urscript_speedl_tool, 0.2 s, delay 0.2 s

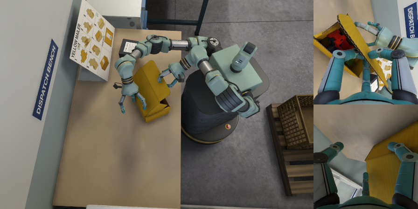R -112 1144 419, 16 80 -58, 82 23 53, 115, tips 0 -65 147, 57 32 147, -57 32 146. L 28 1040 511, -77 52 -38, -47 -85 -23, 3, tips 0 14 131, 7 -2 132, -6 -2 132. Base. Camera 1278, 1 94 35, 100 -1 0

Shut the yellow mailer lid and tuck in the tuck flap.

speedl(in_tool([0.000, 0.000, 0.000, 0.00, 0.00, 0.00]), a=5) # right
rq_move(49) # right
set_thumb([0.000, 0.000, 0.000]) # right
set_index([0.000, 0.000, 0.000]) # right
set_middle([0.000, 0.000, 0.000]) # right
speedl(in_tool([-0.001, -0.050, 0.047, -0.64, -0.03, 0.00]), a=5) # left
rq_move(251) # left
set_thumb([0.000, 0.000, 0.000]) # left
set_index([0.000, 0.000, 0.000]) # left
set_middle([0.000, 0.000, 0.000]) # left
set_base([0.000, 0.000, 0.00])
